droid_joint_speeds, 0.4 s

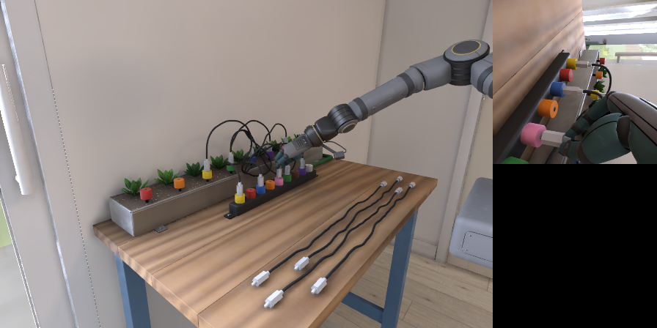R joints 45 64 63 101 -116 9 1, 615 101 89, 65 -14 -75, 26 96 5, 0, tips 12 32 104, 14 48 105, 5 37 57. Torso joints 546. Base. Camera 128 773 354, 65 -70 -30, -73 -68 -1

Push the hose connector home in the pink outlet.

[0.03, 0.12, 0.04, -0.01, -0.12, 0.05, 0.00, 1.00, 0.000, 0.012, -0.004, 0.002, -0.011, -0.005, 0.000, 0.003, -0.005, -0.001, 0.000, 0.000, 0.000]
